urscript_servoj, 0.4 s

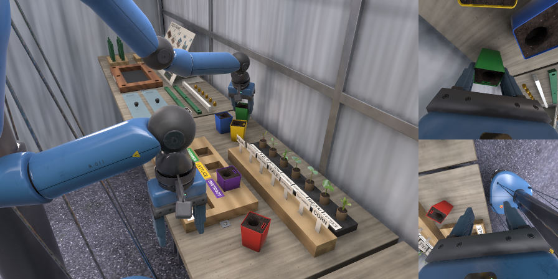R joints 2 -28 134 0 -106 -102, 260 -222 1002, 0 0 -100, -98 -17 0, 67. L joints 19 30 52 -12 -66 38, 619 449 923, 20 27 -94, -81 59 0, 55. Torso joints 845. Base. Camera 218 -656 1457, 20 84 -50, 97 -23 -1
servoj([0.0340, -0.4848, 2.3432, -0.0030, -1.8555, -1.7799]) # right
rq_move(74) # right
servoj([0.3366, 0.5258, 0.9082, -0.2107, -1.1537, 0.6589]) # left
rq_move(105) # left
set_torso([0.845])
set_base([0.000, 0.000, 0.0000])

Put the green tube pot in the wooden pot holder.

servoj([0.0349, -0.4857, 2.3436, -0.0029, -1.8549, -1.7808]) # right
servoj([0.3355, 0.5195, 0.9408, -0.2090, -1.1789, 0.6544]) # left
rq_move(111) # left
set_base([0.000, 0.000, -0.0001])
